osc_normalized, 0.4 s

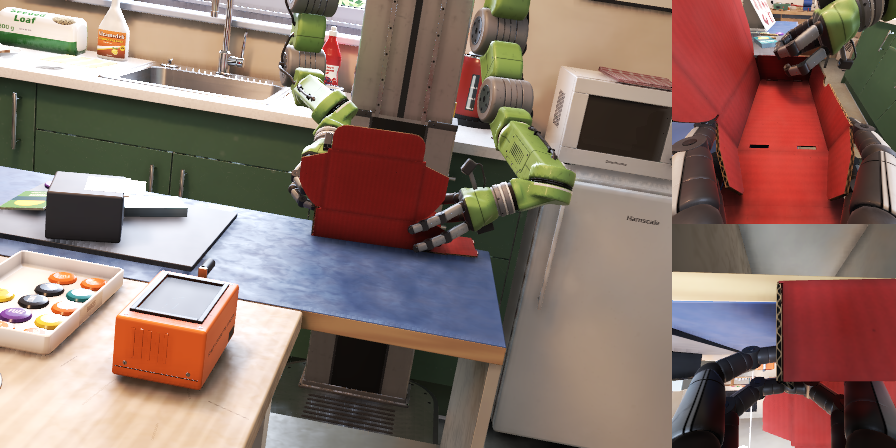R 468 -106 47, 85 6 -53, -8 100 0, 4, tips 18 -8 130, 18 12 129, -18 5 129, -18 -5 129. L 439 76 30, 7 -89 -45, -100 -8 0, 126, tips 19 72 145, 18 -75 146, -18 -69 148, -18 69 148. Base. Camera 1889 55 452, -95 -8 -29, -13 98 14

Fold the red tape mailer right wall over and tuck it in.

[0.000, 0.000, 0.000, 0.000, 0.000, 0.000, 1.00, 0.000, 0.000, 0.000, 0.000, 0.000, 0.000, 0.000, 0.000, 0.000, 0.000, 0.000, 0.000, -0.004, 0.001, 0.005, 0.000, 0.000, 0.000, -0.64, 0.000, -0.049, 0.012, 0.000, 0.079, 0.018, 0.000, 0.072, 0.021, 0.000, -0.064, 0.014, 0.000, 0.000, 0.000]
